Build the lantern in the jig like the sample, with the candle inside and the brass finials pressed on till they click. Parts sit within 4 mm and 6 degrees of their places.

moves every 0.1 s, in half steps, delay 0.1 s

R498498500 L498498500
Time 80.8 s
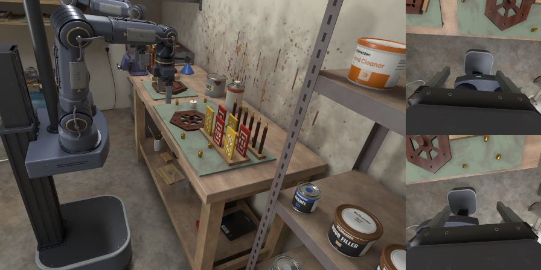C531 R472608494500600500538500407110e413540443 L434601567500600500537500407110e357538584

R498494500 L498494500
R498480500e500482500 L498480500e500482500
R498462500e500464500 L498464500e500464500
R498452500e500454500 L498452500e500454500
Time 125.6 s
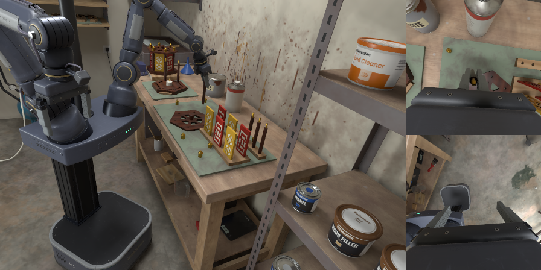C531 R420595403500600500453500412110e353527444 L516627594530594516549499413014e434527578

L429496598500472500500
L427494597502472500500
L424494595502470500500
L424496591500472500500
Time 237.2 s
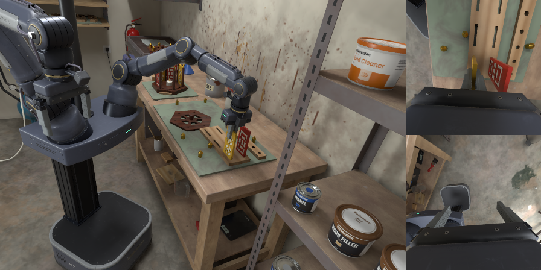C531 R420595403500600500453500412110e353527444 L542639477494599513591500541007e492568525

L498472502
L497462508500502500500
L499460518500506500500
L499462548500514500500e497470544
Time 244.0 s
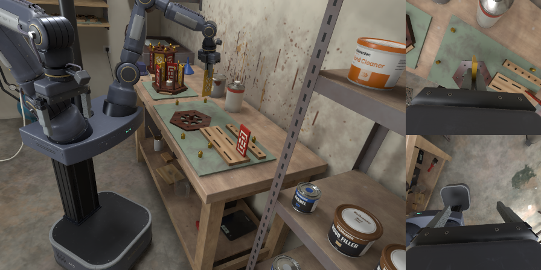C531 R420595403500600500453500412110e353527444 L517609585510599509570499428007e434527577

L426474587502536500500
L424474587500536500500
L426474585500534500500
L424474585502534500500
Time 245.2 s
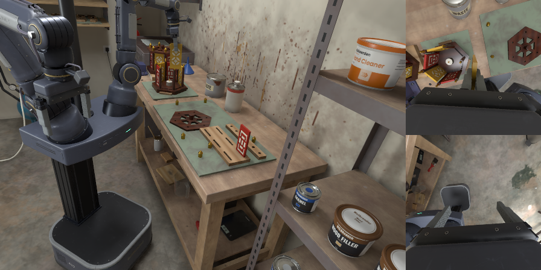C531 R419595403500600500453500412110e353527444 L469594638514599500503499400007e424524571

L455490549502520500500
L474496528502512500500
L489500511
L494500504
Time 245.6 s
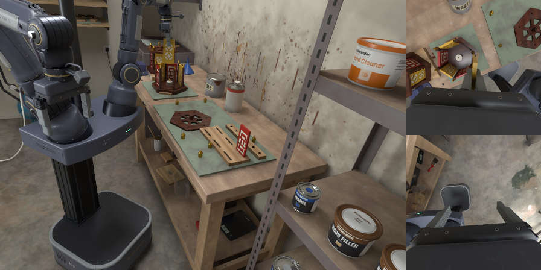C531 R419595403500600500453500412110e353527444 L461592647514599499490500401007e429525574

hold
hold
L500498500
L500498500500502500500
hold
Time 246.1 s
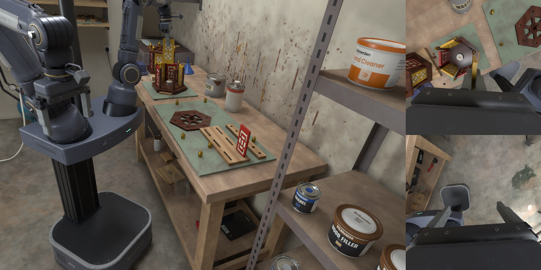C531 R419595403500600500453500412110e353527444 L461592648514599499489500401007e429525574

hold
hold
hold
L500500498
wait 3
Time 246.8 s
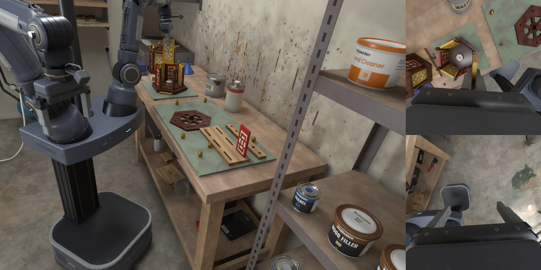C531 R419595403500600500453500412110e353527444 L461592647514599499489500401007e429525574

L496512500
L494528500
L496556500
L498582500
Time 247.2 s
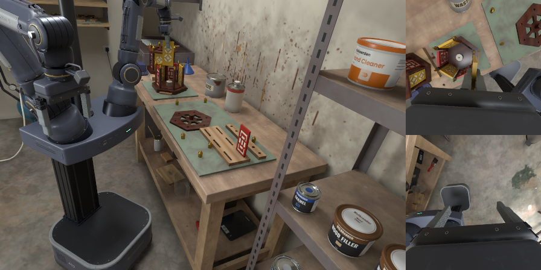C531 R419595403500600500453500412110e353527444 L460598647514599499489500401007e430526575

L500602498
L498610500
L498606500
L498594500
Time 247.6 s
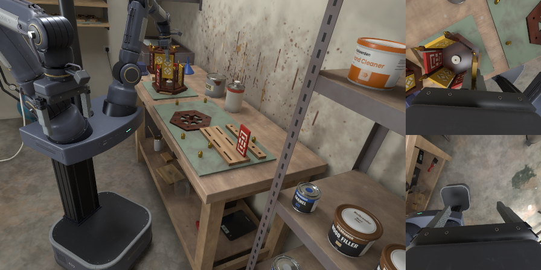C531 R419595403500600500453500412110e353527444 L461621647514599498489500401007e438528579

L498566500
L498538500500498500500
L498518498
L498506498
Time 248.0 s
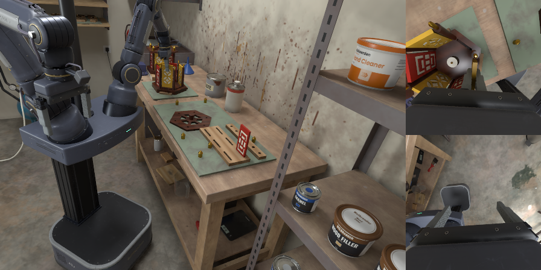C531 R420595403500600500453500412110e353527444 L460631647514599498490500401007e443531583

hold
L500498500
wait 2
L498502500e494500504
L498506500500502500500
L498510500
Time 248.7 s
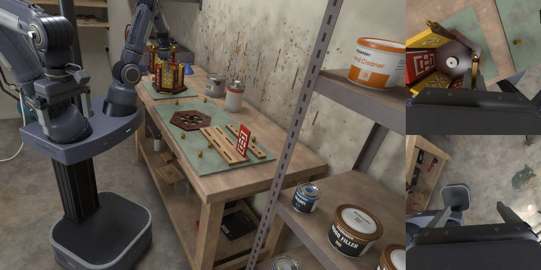C531 R419595403500600500453500412110e353527444 L461632647514599498490500401007e442531584

L500516498
L500518500
L498518500
L498516500
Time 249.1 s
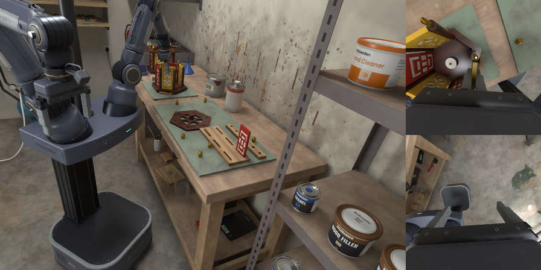C531 R419595403500600500453500412110e353527444 L461635647514599498489500401007e444532585

L498512500
L500506500
hold
hold
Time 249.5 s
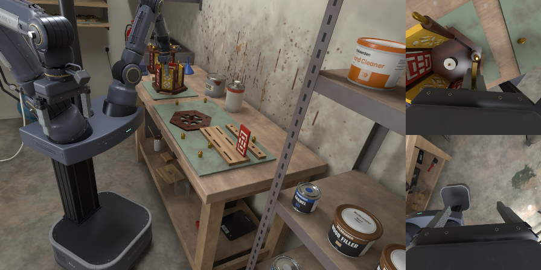C531 R419595403500600500453500412110e353527444 L460637647514599498489500401007e445533586

L500500498500500500519
hold
hold
hold
hold
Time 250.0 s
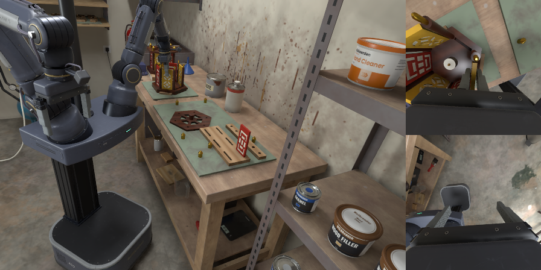C531 R419595403500600500453500412110e353527444 L461638647514599498489500401026e445533586

hold
L498492500
L498478500
L498454500
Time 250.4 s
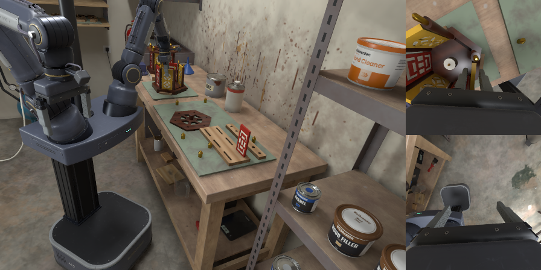C531 R420595403500600500453500412110e353527444 L461636647514599498489500401026e444532585

L500430498
L509420483500504500500
L523422457500508500500
L537438432500512500504
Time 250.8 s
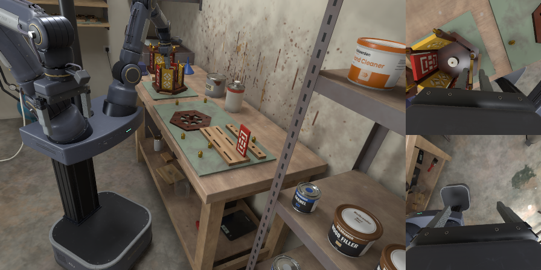C531 R419595403500600500453500412110e353527444 L463621643514599498486500401026e435527577

L548462413500514500500
L555482401500518500500
L557494398498518500500
L557500400498518500500
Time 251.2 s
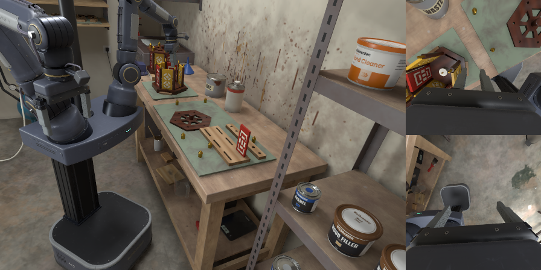C531 R419595403500600500453500412110e353527444 L474615624513599497475500403030e421524571

L559504400500518500500
L559504396500520500500
L557504400498518500500
L557504400498518500500
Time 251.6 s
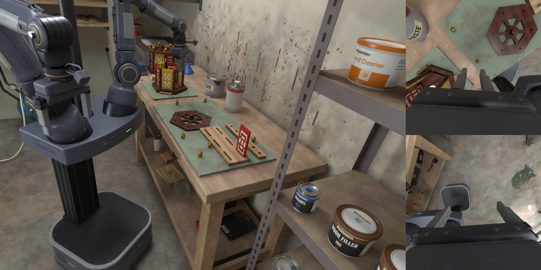C531 R419595403500600500453500412110e353527444 L487616603512599495462500408030e418524571

L559506398498518500500
L559504398498518498500
L557504400500518500500
L557504400500518500500
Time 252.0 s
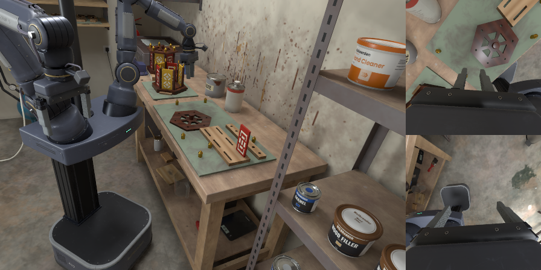C531 R419595403500600500453500412110e353527444 L499617581512599494450500413030e423525575

L559506398498520500500
L557504400498518498500
L557504400500518498500
L557504400500518500500
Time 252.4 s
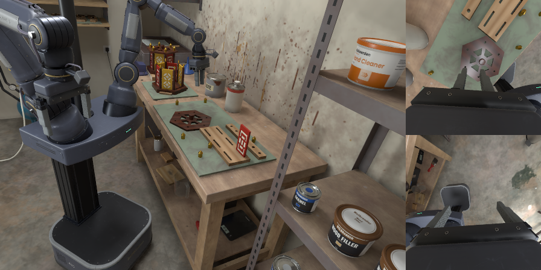C531 R420595403500600500453500412110e353527444 L512618560511599492439500421030e436527578

L557504398498518500500
L557504400498518500500
L557504400500518498500
L557504402500518498500e586534480
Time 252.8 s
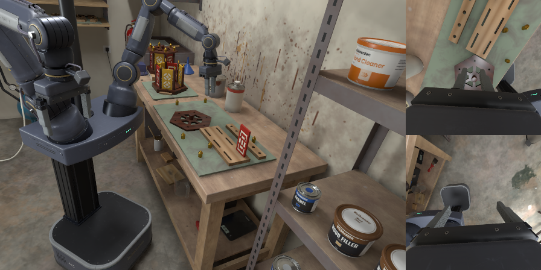C531 R420595403500600500453500412110e353527444 L525620538509599491429500430030e454532576

L555502399498520500500
L557504400498518500500
L557504398500518498500
L555504399500518498500
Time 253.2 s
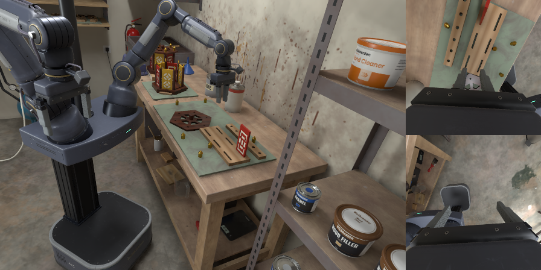C531 R420595403500600500453500412110e353527444 L537621517508599489420500440030e472541568

L557502398500520498500
L557504400498518500500
L555504401498518500500
L552508405498518498500
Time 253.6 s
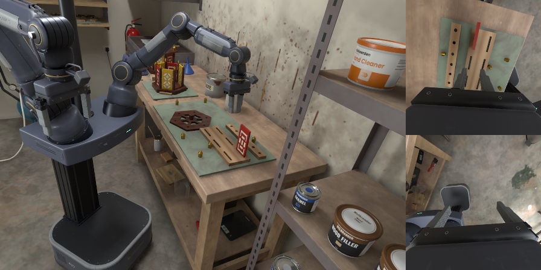C531 R420595403500600500453500412110e353527444 L550622496506599488413499451030e486553552

L548512415500516498500
L536518438500510498500
L518522467500506498500
L507516490
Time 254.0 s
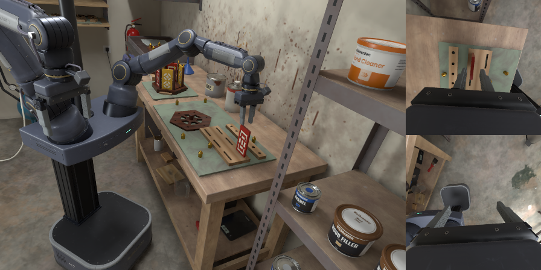C531 R420595403500600500453500412110e353527444 L558626482505599488409500459030e493564538

L502508500
hold
hold
hold
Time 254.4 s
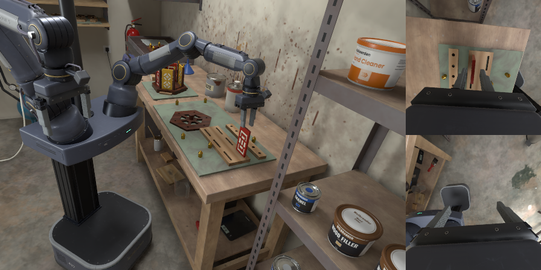C531 R420595403500600500453500412110e353527444 L558627482506599488409500459030e493565538

hold
hold
hold
L498498502
L496498504
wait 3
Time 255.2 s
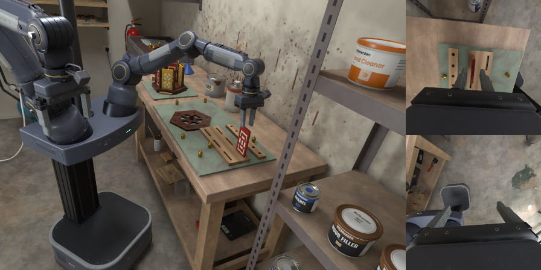C531 R420595403500600500453500412110e353527444 L558627482506599488409500459030e493564539

L498508502
L498522504
L498542504
L498552504
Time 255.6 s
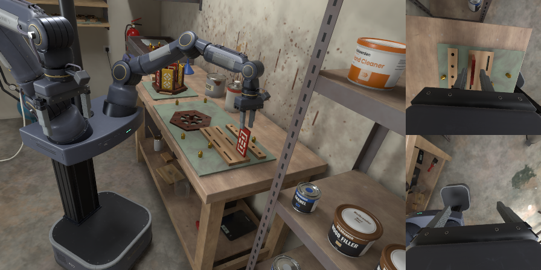C531 R420595403500600500453500412110e353527444 L558632482506599488409500459030e494565539

L498546502
L498532502
L498516502
hold
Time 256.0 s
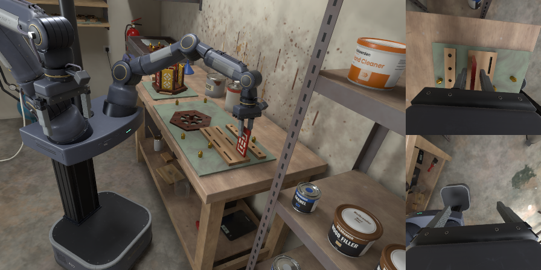C531 R420595403500600500453500412110e353527444 L558639482506599488409500459030e495567540

L498498502498500500500
L498498500498500500470
hold
hold
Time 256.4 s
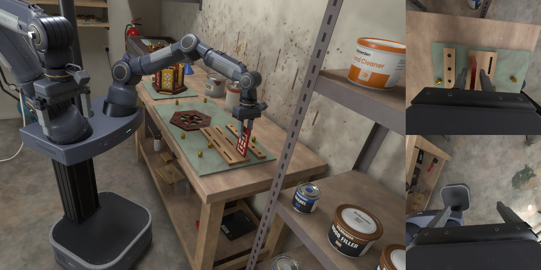C531 R420595403500600500453500412110e353527444 L558639482506599487409500459030e495567540

L498498502
hold
hold
hold
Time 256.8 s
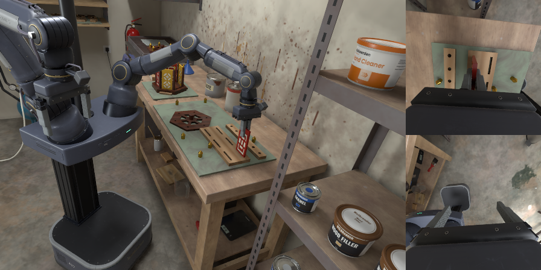C531 R420595403500600500453500412110e353527444 L558639482506599487409500459007e495567540

hold
L498496502
L498486502
L498474502
L496464506500498500500
L491460513500496500500
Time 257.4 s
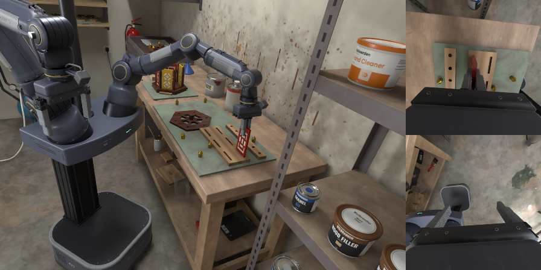C531 R420595403500600500453500412110e353527444 L558636483506599487409500459007e494565540

L479462541500488500500
L469464568500478500500e474448562
L460468592500468500500e463438580
L455474599500466502500
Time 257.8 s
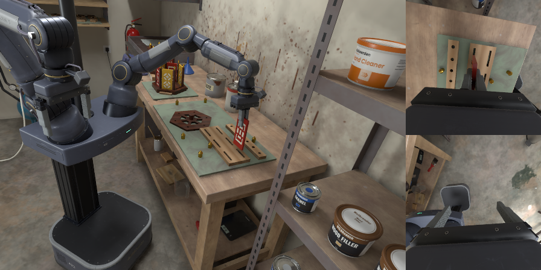C531 R420595403500600500453500412110e353527444 L553629492508599488414500449007e488555552

L453474605500464502500
L453474605500464500500
L453474605500464500500
L451476605500464502500
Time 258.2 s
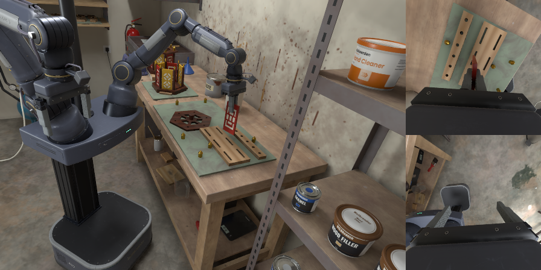C531 R420595403500600500453500412110e353527444 L543624514511599490430500428007e474542566

L453476605502464502500
L453474601502466500500
L453474603500464500500
L451474605500464500500
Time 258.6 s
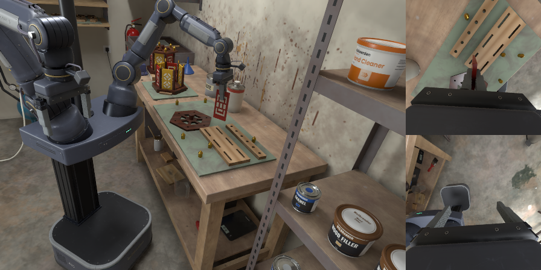C531 R420595403500600500453500412110e353527444 L534619536513599493451500413007e458534575

L453476605500464502500
L453474603500466502500
L453474605500464500500
L451474605502464500500
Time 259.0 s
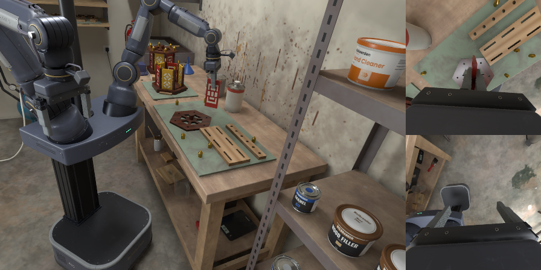C531 R420595403500600500453500412110e353527444 L524614558513599496476499403007e442529578

L451476605502464500500
L451476605500464500500
L453476603500466500500
L453474603500464500500
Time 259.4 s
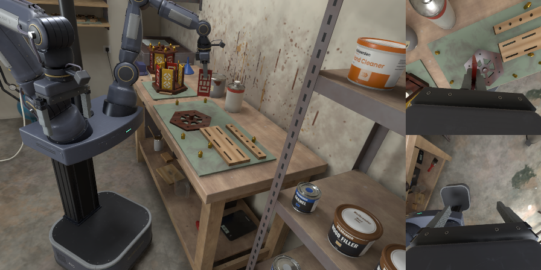C531 R420595403500600500453500412110e353527444 L513609579514599500502499400007e429526577

L453474605502464500500
L453474603502466502500
L453476603500466502500
L453476601500464500500
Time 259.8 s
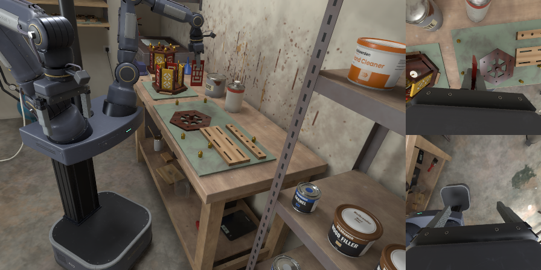C531 R419595403500600500453500412110e353527444 L504603601513599504527500404007e424525575

L451476605502464500500
L451474605502464500500
L453476603500464500500
L453476603500464500500
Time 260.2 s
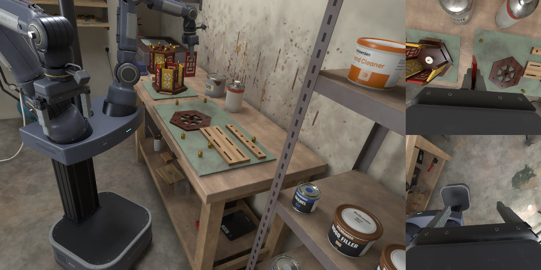C531 R419595403500600500453500412110e353527444 L493598623512599507552500414007e425525574

L453476601502466500500
L451474603502466500500
L454478597500466500500
L460482586500470500500
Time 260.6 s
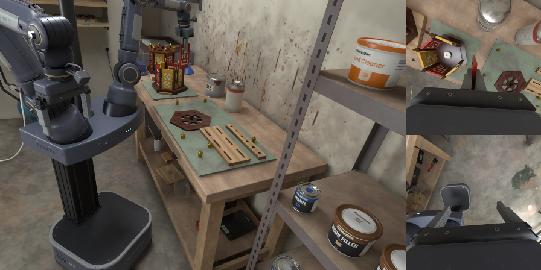C531 R419595403500600500453500412110e353527444 L483593645510599510572500430007e433527577

L474490556502480500500
L484496533502488500500
L491500513
L496500506500498500500
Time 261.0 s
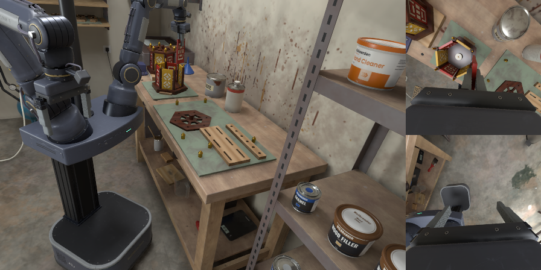C531 R420595403500600500453500412110e353527444 L478592656508599511580500441007e438528579

hold
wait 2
L498498498
hold
L498498496
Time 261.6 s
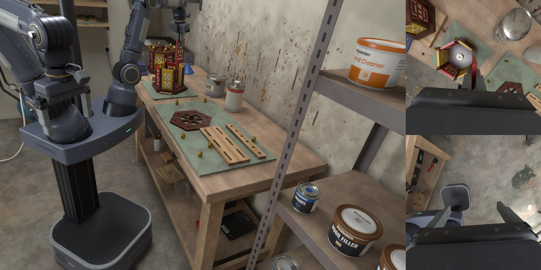C531 R420595403500600500453500412110e353527444 L478592656508599511581500441007e438528580

hold
hold
hold
L498512498
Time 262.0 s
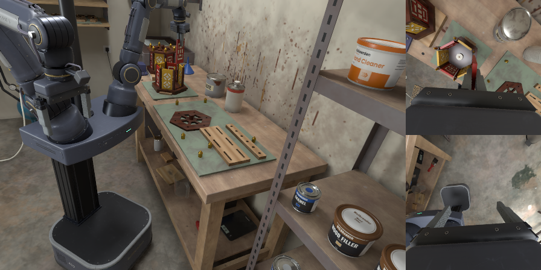C531 R419595403500600500453500412110e353527444 L478592656508599511581500441007e438528579

L498530498
L498558498
L498580500
L498600500
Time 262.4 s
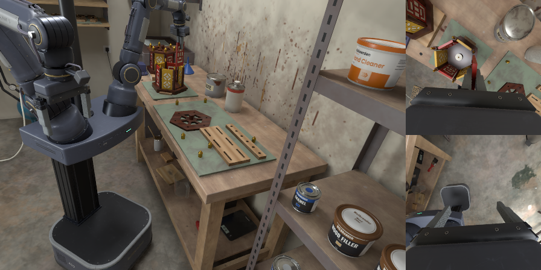C531 R419595403500600500453500412110e353527444 L478601655508599511581500441007e439529580

L498608500
L498604500
L498592500
L498564500
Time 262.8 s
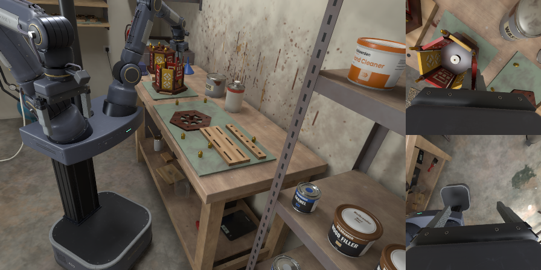C531 R420595403500600500453500412110e353527444 L478623655508599511581500441007e446532584

L496540498
L498516498
L498504500
L498500500
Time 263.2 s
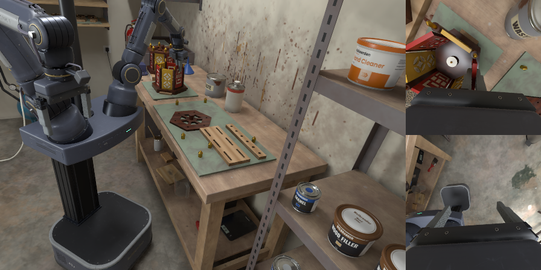C531 R420595403500600500453500412110e353527444 L478631655508599511581500441007e448534586

hold
hold
L500502500
L500506500e496502506
L498512500
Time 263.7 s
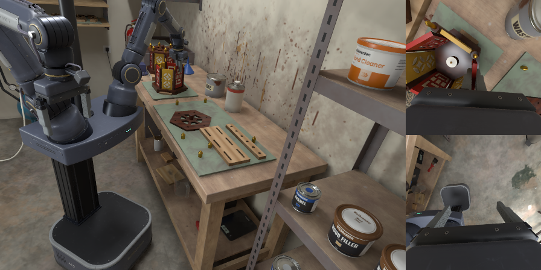C531 R420595403500600500453500412110e353527444 L478632655508599511581500441007e448534587

L496514500
L498516500
L500518500
L500516498
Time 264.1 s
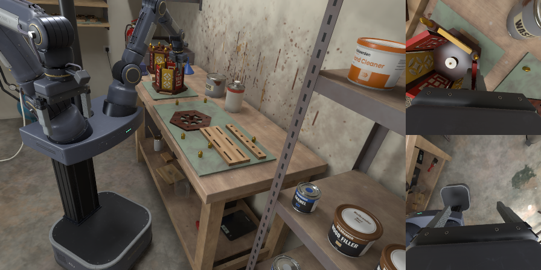C531 R420595403500600500453500412110e353527444 L478636656508599511581500441007e449535588

L500512498
L498506500
hold
hold
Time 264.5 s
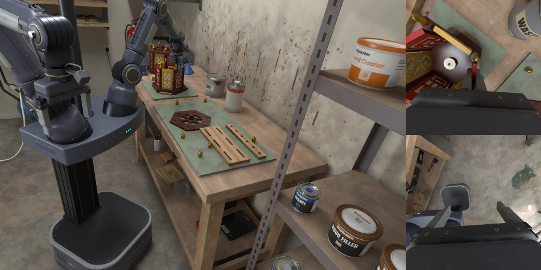C531 R420595403500600500453500412110e353527444 L478638656508599511581500441007e449536589

hold
L498498498500498500519
hold
L498498498500500500500
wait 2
